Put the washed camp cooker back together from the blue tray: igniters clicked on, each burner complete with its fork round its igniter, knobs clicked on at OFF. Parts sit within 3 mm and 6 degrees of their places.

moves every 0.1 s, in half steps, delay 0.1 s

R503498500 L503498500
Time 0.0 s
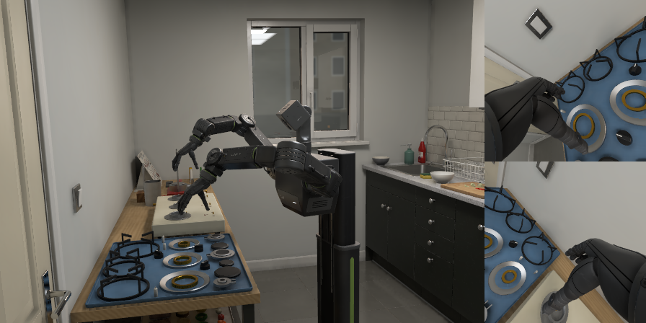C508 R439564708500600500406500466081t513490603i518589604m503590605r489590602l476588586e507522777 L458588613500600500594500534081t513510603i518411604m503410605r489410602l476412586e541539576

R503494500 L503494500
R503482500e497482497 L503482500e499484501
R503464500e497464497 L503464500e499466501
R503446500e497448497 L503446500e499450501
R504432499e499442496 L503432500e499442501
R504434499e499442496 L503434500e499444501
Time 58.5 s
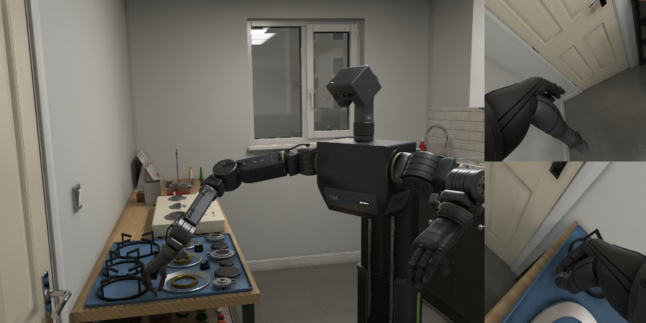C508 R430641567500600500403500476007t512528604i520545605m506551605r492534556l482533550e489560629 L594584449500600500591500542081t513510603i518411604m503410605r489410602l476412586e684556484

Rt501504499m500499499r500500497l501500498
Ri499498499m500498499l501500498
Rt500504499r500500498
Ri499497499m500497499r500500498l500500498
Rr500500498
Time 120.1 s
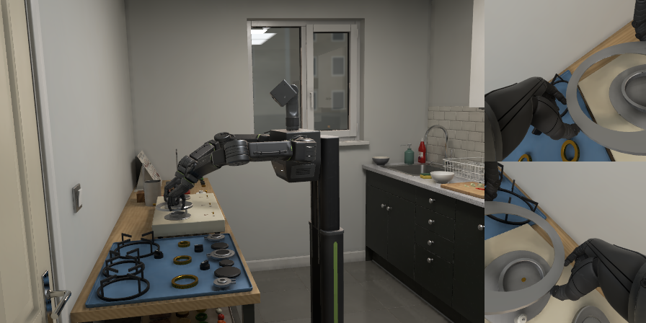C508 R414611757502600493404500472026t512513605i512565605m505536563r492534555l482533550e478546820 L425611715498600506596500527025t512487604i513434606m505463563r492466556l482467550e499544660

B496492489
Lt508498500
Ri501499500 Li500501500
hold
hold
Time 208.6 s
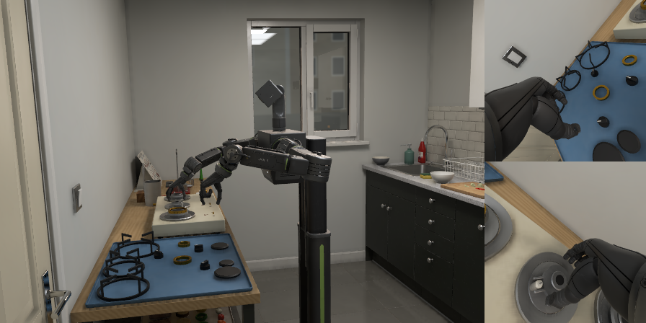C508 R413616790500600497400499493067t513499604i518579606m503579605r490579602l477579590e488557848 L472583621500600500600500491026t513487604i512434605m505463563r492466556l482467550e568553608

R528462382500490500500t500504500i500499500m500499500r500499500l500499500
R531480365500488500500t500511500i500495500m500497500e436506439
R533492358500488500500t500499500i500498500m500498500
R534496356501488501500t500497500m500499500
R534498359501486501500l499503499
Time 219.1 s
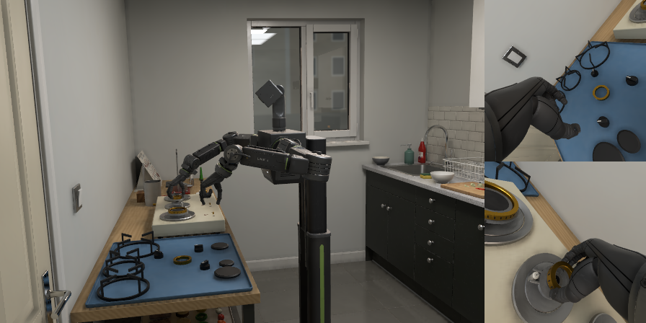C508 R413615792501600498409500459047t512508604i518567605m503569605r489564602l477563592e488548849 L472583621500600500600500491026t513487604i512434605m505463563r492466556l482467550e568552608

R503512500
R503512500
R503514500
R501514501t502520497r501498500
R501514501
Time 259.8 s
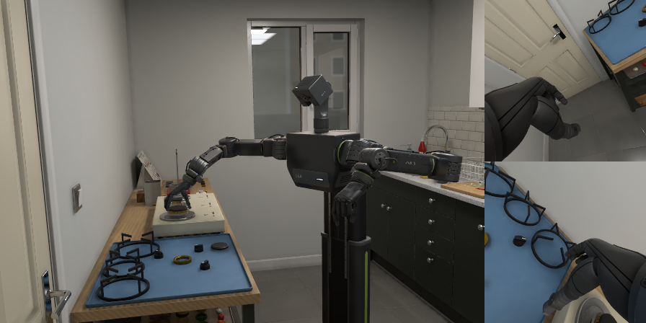C508 R432605688499600499404499474081t513491604i518587605m504588605r489588602l477584588e487548766 L577583548501600500591499541026t513487604i512434605m505463563r492466556l482467550e667552583

R528516359500488500500t500508501i500493501m500494501r500495500
R528524359500488500500t500509501i500493500
R528536362500488500500t500504501i500496500m500496500r500495500
R528548368500490500500m500496500r500495500e470522379
R525566379500490500500m500496500e480530384
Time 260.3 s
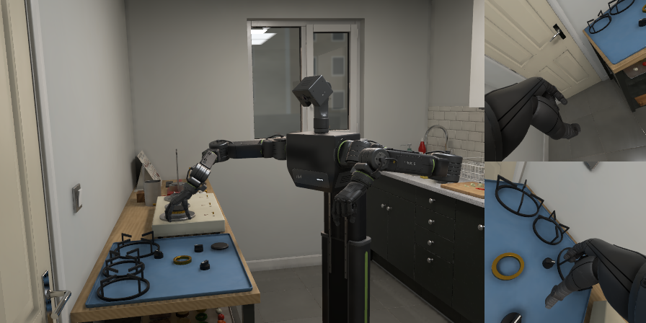C508 R437610659500600500406500466070t513498605i517579605m504582606r489582602l477579590e476550743 L577583548501600500591500541026t513487604i512434605m505463563r492466556l482467550e667552583

R522580396499490501500t500500499e488536389
R517590423499492501500t500501499
R514588451499494501500t500495499i500508500m500508500r500508500l500507497
R508572476t500493499i500509500m500509500
R503554492i500507499r500508500l500507497
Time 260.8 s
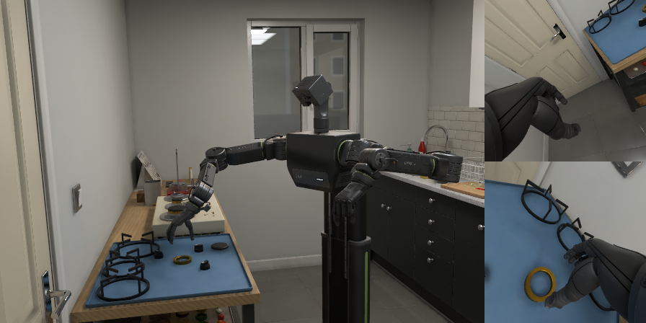C508 R441626641500600500408500460075t513495605i517584606m504583606r489583602l477582589e473557723 L577584548500600500591500541026t513487604i512434605m505463563r492466556l482467550e667552583

R500530500499498499500
hold
hold
R500500503
hold
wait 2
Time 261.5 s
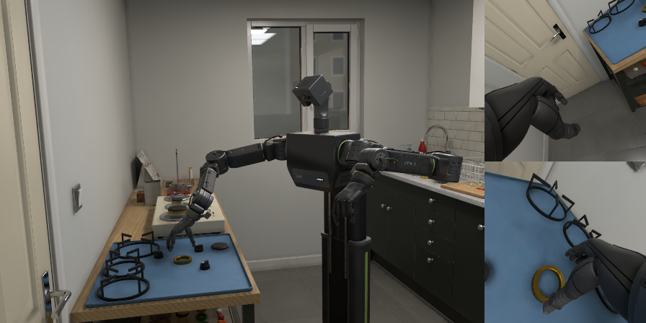C508 R441632640500600500409500459081t513491604i517588605m504588606r489589602l477587586e474561721 L577583548500600500591500541026t513487604i512434605m505463563r492466556l482467550e667552583

hold
R500500506
hold
hold
R498498504
R500498503
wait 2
R503508503500500503500
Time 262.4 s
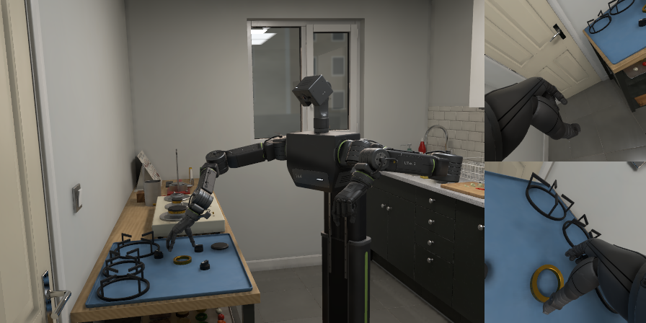C508 R441632640500600500409500459081t513491604i517588605m504588606r489589602l477587586e474561721 L577583548500600500591500541026t513487604i512434605m505463563r492466556l482467550e667552583

R506522503
R506542503
R504558502
R501558501e506526480
R501550501
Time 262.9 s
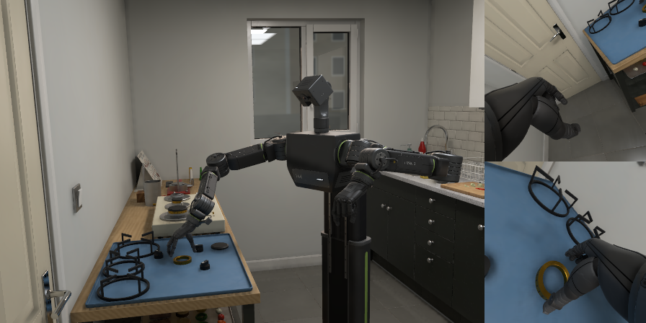C508 R441639640499600500409499459081t513491604i517588605m504588606r489589602l477587586e475564720 L577583548500600500591500541026t513487604i512434605m505463563r492466556l482467550e667552583

R501530501
R503516503
hold
Rt500503501i500499501r500499500l500501499
Rt500507501i500495501m500496500r500495500l500499501
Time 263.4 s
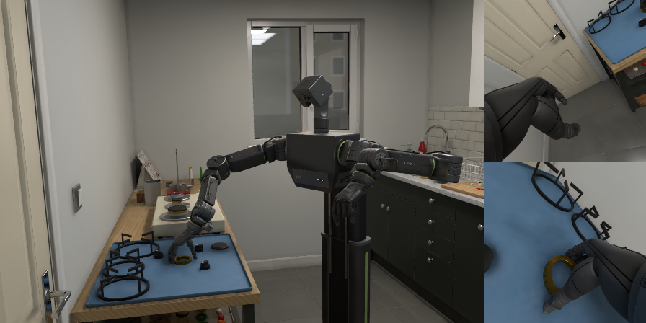C508 R442644640499600500409499459081t513491604i517588605m504588606r489589602l477587586e475567718 L577583548500600500591500541026t513487604i512434605m505463563r492466556l482467550e667552583

Ri500495501
Ri500495500r500496500l500499501
Rt500503500i500496500m500496500r500496500l500499501
R500498503t500503500i500497500r500496500l500497501
Ri500501500m500496500r500495500l500497502
Rt500503500m500496500r500495500l500501500
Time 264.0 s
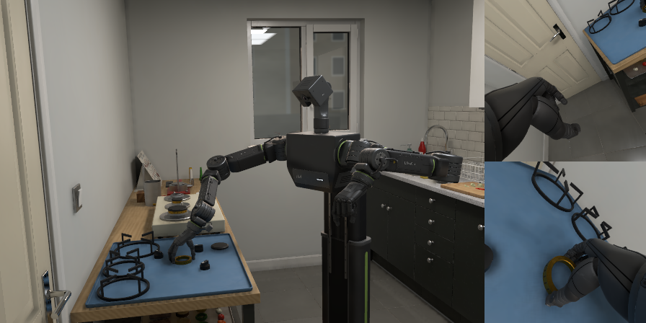C508 R441644640499600500409499459069t513500605i517580606m504582606r489581602l477584588e475567718 L577583548500600500591500541026t513487604i512434605m505463563r492466556l482467550e667552583

Rt500498500m499500500r500495500
Rt500506501i500496501m500499500r500498500l500498501
Rt500515501i500491501m500497500l500493503
Rt501525499i500487501m500494500
Rr500496500
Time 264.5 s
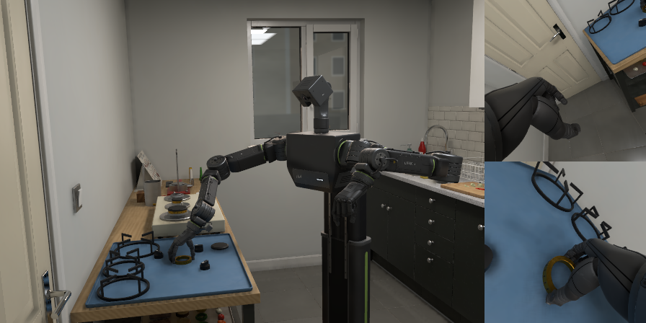C508 R441644641499600500409499459065t513502605i518579606m504581606r489577602l477579590e475567718 L577583548500600500591500541026t513487604i512434605m505463563r492466556l482467550e667552583

Rt500521499
Rm500493500
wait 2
R501480501
R500456503
R497420511
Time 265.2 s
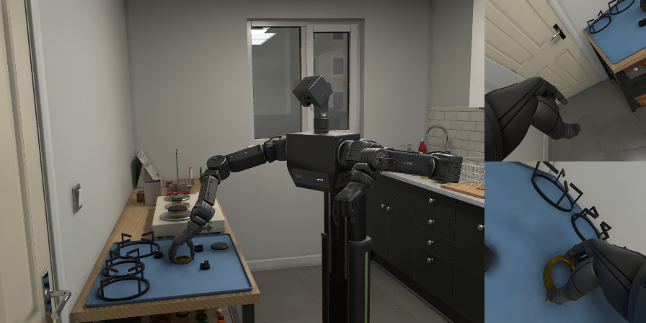C508 R441643640499600500409499459064t514503605i518579606m503581606r489577602l477575592e475567718 L577583548500600500591499541026t513487604i512434605m505463563r492466556l482467550e667552583

R492394524e489444544
R484378544e490436559
R475380566e496436576
R464394590e504444593
R455410607e512452602
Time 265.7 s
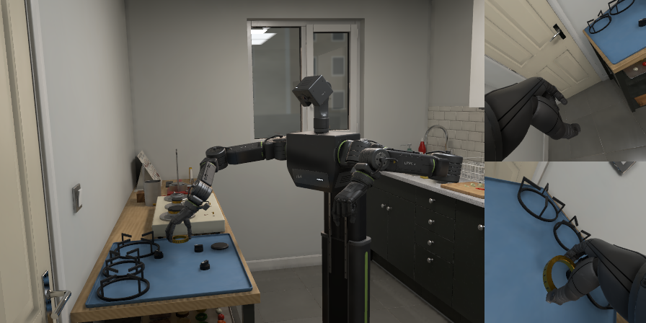C508 R438622647499600500409499459064t514503605i518579606m503581606r489577602l477576591e473557727 L577583548500600500591500541026t513487604i512434605m505463563r492466556l482467550e668552583

R449428621
R445442628
R444454632
R442464636500500500500
R442474636t498520499i499489501m501493500r501496500
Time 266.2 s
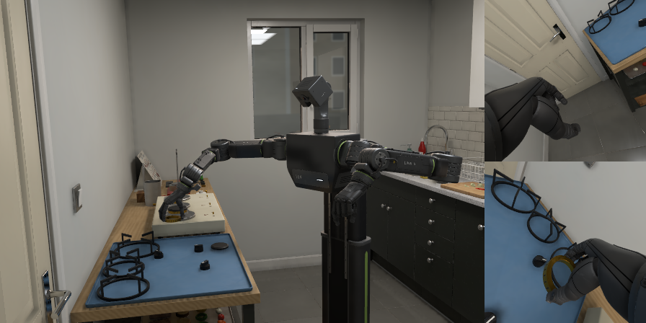C508 R427609672499600500409499459064t514503605i518579606m503581606r489577602l477576591e477550748 L577583548500600500591500541026t513487604i512434605m505463563r492466556l482467550e667552583

R441480637
R441486637
R441490637
R441494637e529494547
R442496636e526494536
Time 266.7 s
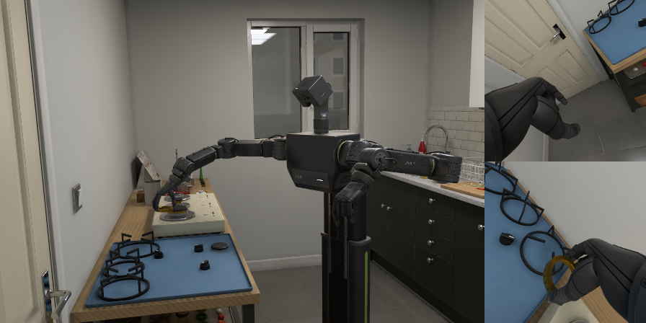C508 R415606699499600499409499459064t513503605i518579606m504581606r489577602l477576591e485549764 L577583548500600500591500541026t513487604i512434605m505463563r492466556l482467550e667552583

R442496636
R444498632
R449500621
R457502605
R469508577
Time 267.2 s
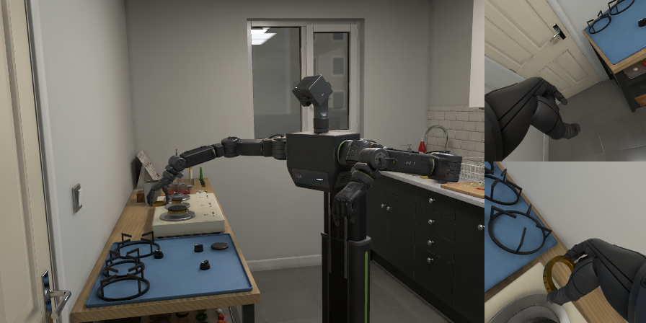C508 R403606726499600499409499459064t512503605i518579606m504581606r489577602l477577591e489549770 L577583548501600500591500541026t513487604i512434605m505463563r492466556l482467550e667552583

R479512550
R490510527
R497506511501500501500
Rt500520499m500493500
hold
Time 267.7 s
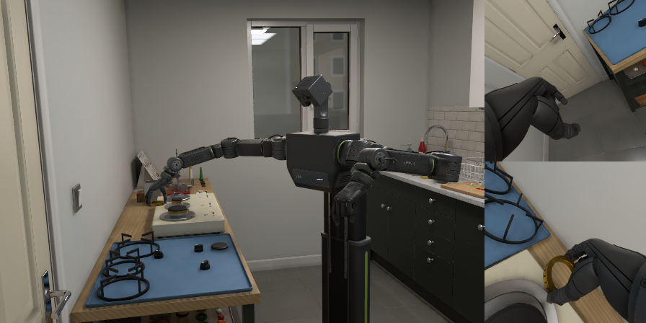C508 R399609735499600500409499459064t512503605i518579606m504581606r489577602l477577591e489549769 L577583548501600500591499541026t513487604i512434605m505463563r492466556l482467550e667552583

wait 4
R504496499
hold
R504496499
hold
hold
Rt501520499 B500499500
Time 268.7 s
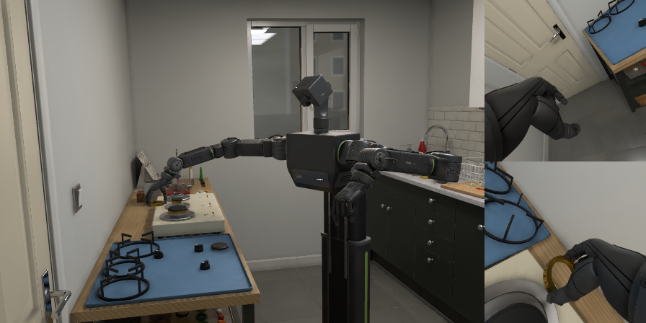C508 R399609734499600500409499459064t512503605i518579606m503581606r489577602l477577591e489549769 L577583548501600500591499541026t513487604i512434605m505463563r492466556l482467550e667552583

B498494496
B493483488
B488470479
B483458472
B479450467
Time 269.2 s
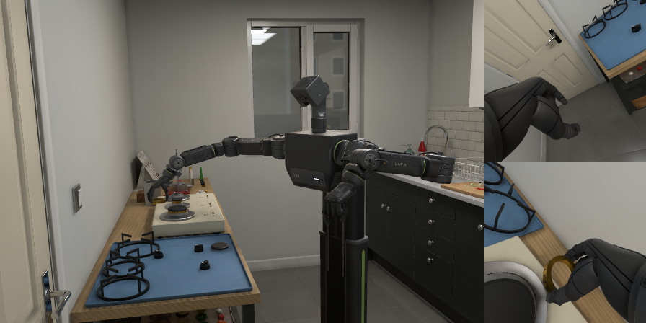C508 R399608750498600501407499463064t514503605i518579606m503581606r489577602l477577591e490549780 L569584556500600501593500538026t513487604i512434605m505463563r492466556l482467550e662552588

B476444463
B476441460
B476441460
B476444462
B478450465
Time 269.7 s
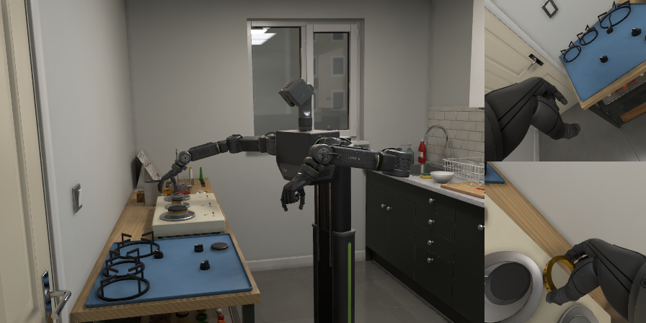C508 R400609810499600500403499476064t514503605i518579606m503581606r489577602l477577591e495549823 L542583595501600500597499524026t513487604i512434605m505463563r492466556l482467550e639552610

B482458471
B487468478
B492479486
hold
hold
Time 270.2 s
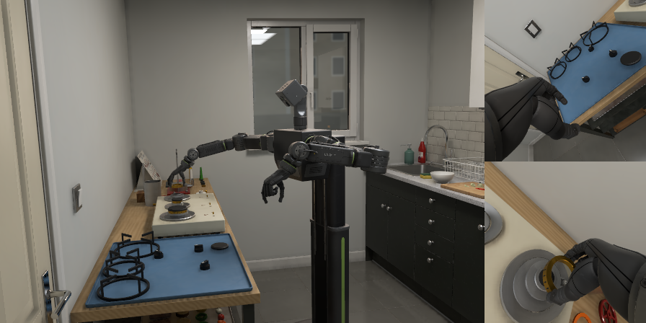C508 R406609845499600500401499485064t514503605i518579606m503581606r489577602l477577591e502549854 L529583619501600500599499516026t513487604i512434605m505463563r492466556l482467550e626552627

hold
hold
Rt499520499r502495500
hold
hold
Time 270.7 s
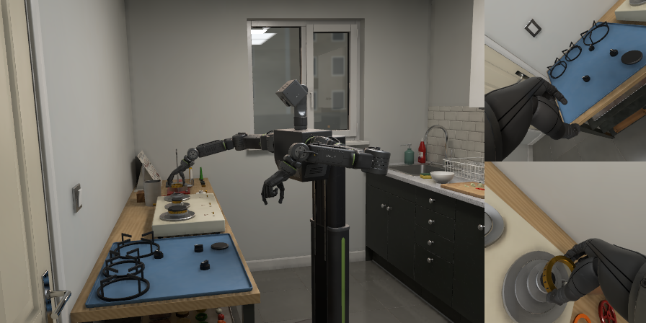C508 R406608843499600500401499484064t513503605i518579606m503581606r490577602l477577591e502549854 L529583617500600500599500516026t513487604i512434605m505463563r492466556l482467550e625552627

hold
hold
hold
hold
hold
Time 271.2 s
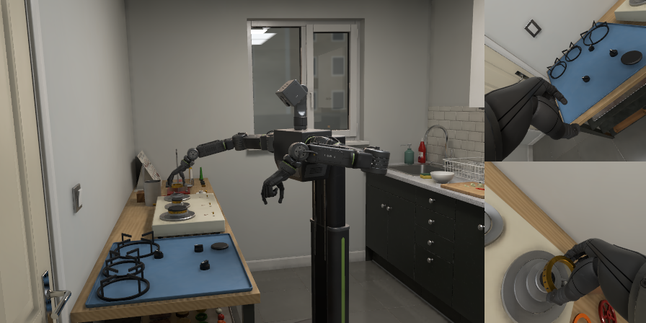C508 R406608843499600500401499484064t513503605i518579606m503581606r490577602l477577591e502549854 L529583617501600500599499516026t513487604i512434605m505463563r492466556l482467550e625552627

R502508496499500499500
R499516490497500497500
R497524489
R500526492497500497500
R502518496
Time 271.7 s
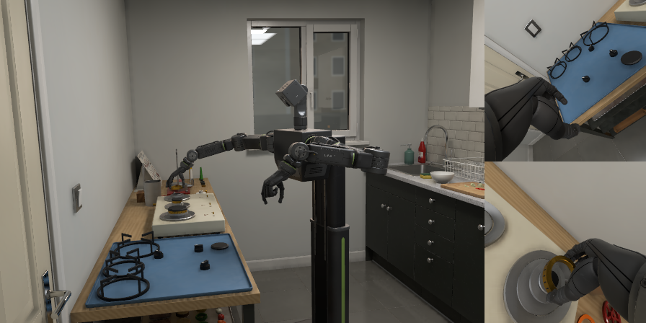C508 R406611842500600499401500484064t513503605i518579606m503581606r490577602l477577591e501550853 L529583617501600500599499516026t513487604i512434605m505463563r492466556l482467550e625552627

hold
hold
hold
R503498500
R503502500
R504506499499500499500
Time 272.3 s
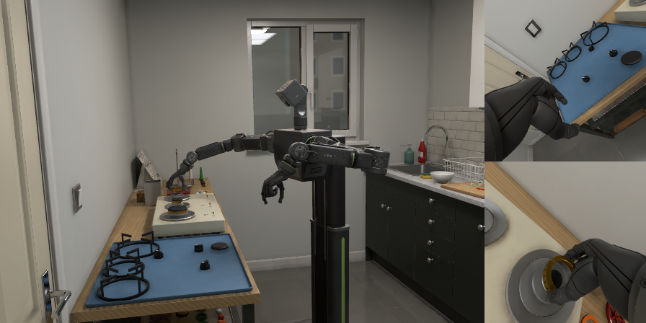C508 R406614842501600498401500484064t513503605i518579606m503581606r490577602l477577591e500551852 L529583617501600500599500516026t513487604i512434605m505463563r492466556l482467550e625552627

R504508499
R504510499
R503510500
R503512500
R503512500
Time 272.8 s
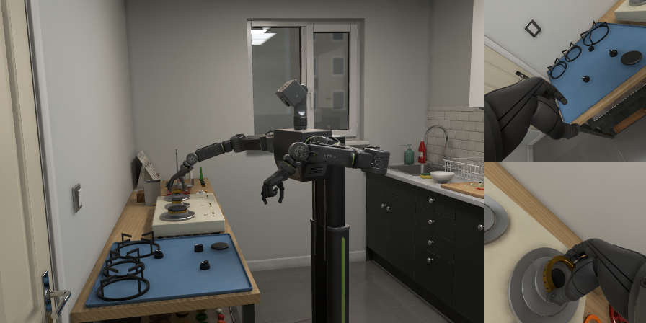C508 R406616842501600498401501484064t513503605i518579606m503581606r490577602l477577591e499551852 L529583617501600500599499516026t513487604i512434605m505463563r492466556l482467550e625552627

R501512499t498521499r500496500
R501510499
R501510499
R503510500
R503510500
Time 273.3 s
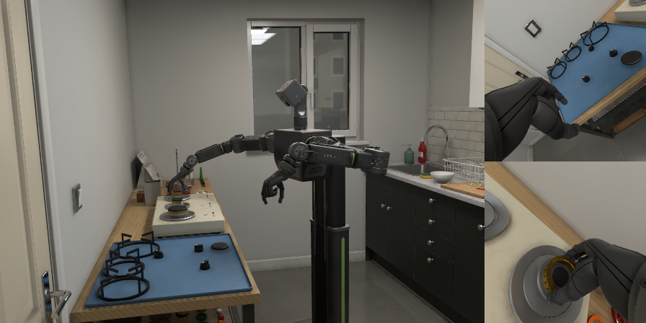C508 R406619842501600498401501484064t512503605i518579606m503581606r489577602l477577591e499552851 L529583617501600500599499516026t513487604i512434605m505463563r492466556l482467550e625552627

R503508500
hold
hold
hold
R501498501500500500500
Rt500520499
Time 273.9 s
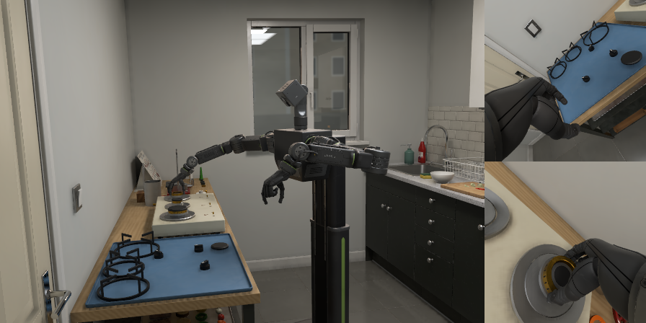C508 R406620842501600498401500484064t512503605i518579606m503581606r489577602l477577591e498553851 L529583617500600500599500516026t513487604i512434605m505463563r492466556l482467550e625552627

hold
hold
R503498500500500500500
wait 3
Rt501520499i499490500
R503500500t500509500i499495500m500497500r500498500l500501500
R503502500500500497500t499500500i500501500m500501500r500501500l500501500
Rt500499500
Rt500499500i500502500m500502500r500502500l500501499
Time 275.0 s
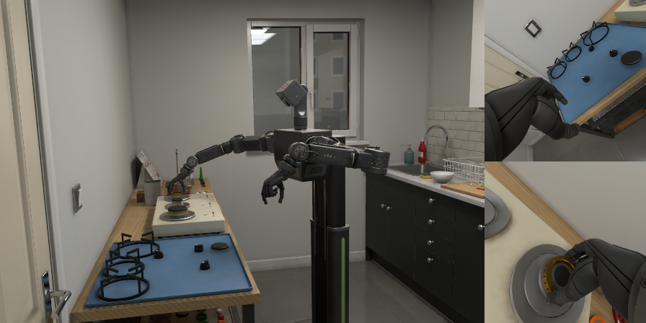C508 R406620842501600498401500484066t513501605i517579606m503581606r489577602l477577591e499552851 L529583617501600500599500516026t513487604i512434605m505463563r492466556l482467550e625552627

Rt500498500i500502500m500502500r500502500l500502499
Rt500497500i500503500m500504500r500504500l500504498
Rt500493499i500507499m500507500r500510500l500507497
Rt500493499i500506499l499511495
Rt500494499i500503499m500503500l499509496
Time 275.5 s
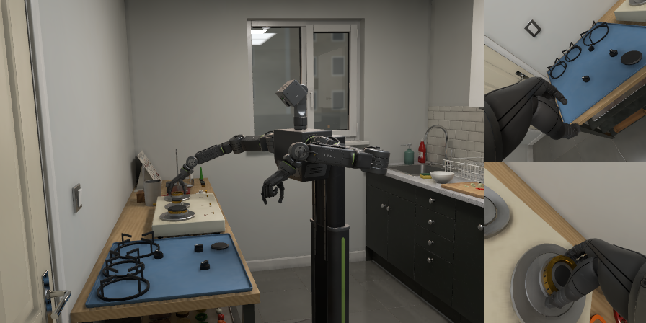C508 R406620842502600498401502484078t512496605i518586605m503587606r489585602l478579590e498553851 L529583617501600500599499516026t513487604i512434605m505463563r492466556l482467550e625552627

hold
Rm500499500l499502499
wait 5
R503492500
R503486500
R501468499
